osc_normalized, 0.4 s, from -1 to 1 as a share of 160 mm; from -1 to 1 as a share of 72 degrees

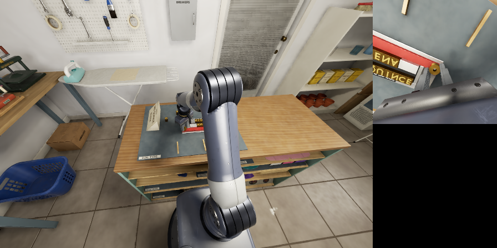R 523 101 46, 0 0 -100, -66 75 0, 27. Base. Head -6 49. Camera 19 145 655, 66 -7 -75, -11 -99 0

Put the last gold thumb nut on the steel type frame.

[0.000, 0.000, 0.000, 0.000, 0.000, 0.000, 0.24, 0.000, 0.000, 0.000, 0.000, 0.000]
